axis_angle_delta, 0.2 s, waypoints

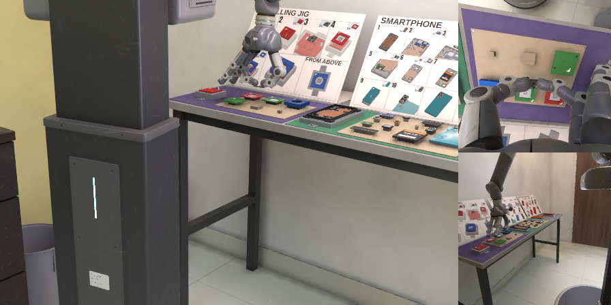R 644 7 65, -11 3 -99, 14 99 2, 9, tips 0 -18 158, 30 112 168, 0 14 160, -30 110 168. Base. Camera -1024 -674 438, 86 40 -31, 43 -90 2

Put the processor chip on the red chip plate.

position: 1.1 4.9 0.3; rotation: 0.00 0.01 -1.00 1.0; gripper: 0.0; thumb: 0.0 0.3 -0.1; index: 0.0 0.4 -0.3; middle: 0.0 -0.3 -0.2; ring: 0.0 -0.1 0.1
base: 0.0 0.0 0.0
